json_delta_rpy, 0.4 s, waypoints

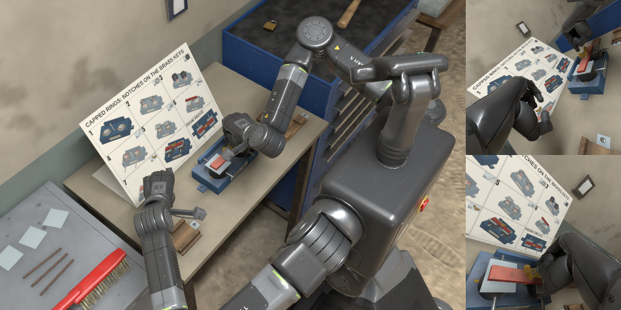R 446 -14 121, 32 -11 -94, 89 -31 34, 0, tips 22 44 81, 18 47 124, 6 43 75, -10 40 66, -23 39 60. L 450 225 120, 27 -31 -91, -62 67 -41, 9, tips 17 -30 106, 18 -64 108, 6 -44 74, -10 -40 66, -21 -39 59. Base. Camera -118 660 1157, 39 -48 -78, -77 -63 0

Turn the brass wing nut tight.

{"right": {"position": {"x": -17.5, "y": -9.3, "z": -9.5}, "rotation": {"roll": -0.1, "pitch": 0.1, "yaw": 9.2}, "thumb": {"thumb_x": -1.1, "thumb_y": 0.6, "thumb_z": 0.0}, "index": {"index_x": -0.3, "index_y": 1.6, "index_z": 0.6}, "middle": {"middle_x": 0.0, "middle_y": 0.0, "middle_z": -0.1}, "ring": {"ring_x": 0.2, "ring_y": -0.3, "ring_z": 0.7}, "little": {"little_x": 0.4, "little_y": -0.1, "little_z": 0.5}}, "left": {"position": {"x": 0.0, "y": 0.5, "z": -0.1}, "thumb": {"thumb_x": 0.1, "thumb_y": 0.0, "thumb_z": 0.0}, "index": {"index_x": 0.2, "index_y": 0.4, "index_z": -0.1}, "middle": {"middle_x": 0.0, "middle_y": 0.0, "middle_z": -0.1}, "ring": {"ring_x": 0.0, "ring_y": -0.1, "ring_z": 0.1}, "little": {"little_x": 0.0, "little_y": 0.7, "little_z": 0.6}}, "base": {"forward": 0.0, "left": -0.1, "turn_left": 0.0}}
